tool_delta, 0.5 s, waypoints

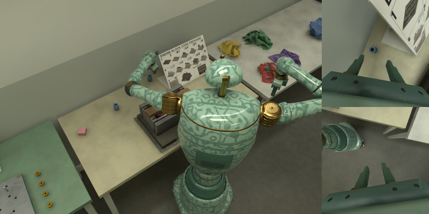R 624 1113 1056, 1 100 1, 52 -1 85, 36. L -123 1243 1443, -3 89 46, 67 36 -65, 64. Base. Camera 2221, -3 76 65, 100 4 0

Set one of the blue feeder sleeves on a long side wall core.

R500500500 L512465546506510423500 B500500500
